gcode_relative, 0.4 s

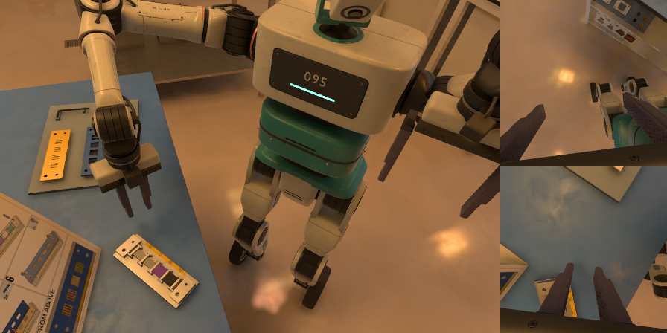R 442 -266 65, 1 0 -100, -91 40 -1, 34. L 263 264 315, 0 0 -100, 0 -100 0, 128. Base. Camera 737 162 745, -61 -30 -74, -51 86 7

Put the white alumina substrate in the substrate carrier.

T1 G91 G1 X-49.7 Y-77.1 Z0.1 A-0.2 B0.2 C-11.3 S34.1
